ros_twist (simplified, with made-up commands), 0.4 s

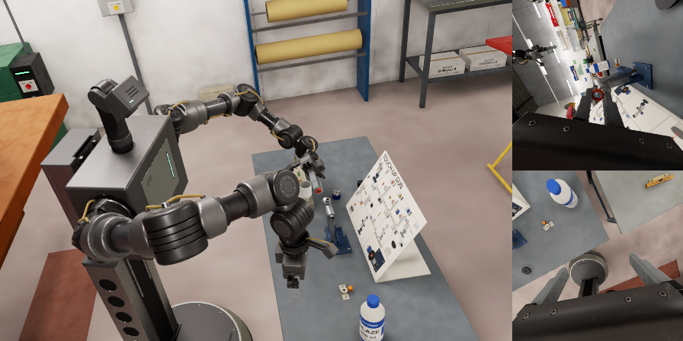R 553 -258 1075, 0 0 -100, 0 -100 0, 110. L 556 294 899, 27 -95 -17, 41 27 -87, 21. Base. Camera 681 -961 1967, -21 77 -61, 98 17 -12

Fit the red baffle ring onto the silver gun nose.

right_twist: {linear: {x: 0.000, y: 0.000, z: 0.000}, angular: {x: 0.00, y: 0.00, z: 0.00}}
right_gripper: {position: 0.110}
left_twist: {linear: {x: 0.034, y: 0.013, z: -0.041}, angular: {x: -0.34, y: -0.03, z: 0.02}}
left_gripper: {position: 0.017}
cmd_vel: {linear: {x: 0.000, y: 0.000}, angular: {z: 0.000}}
